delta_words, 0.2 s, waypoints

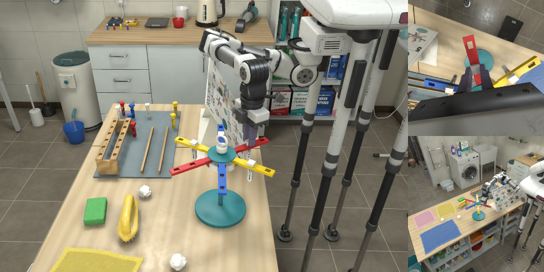R 132 630 896, 0 100 -1, 48 -1 -88, 19. Base. Camera 1741, 0 57 82, 100 1 0

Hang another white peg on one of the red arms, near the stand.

R down 6 cw 1 close 19 B500500500
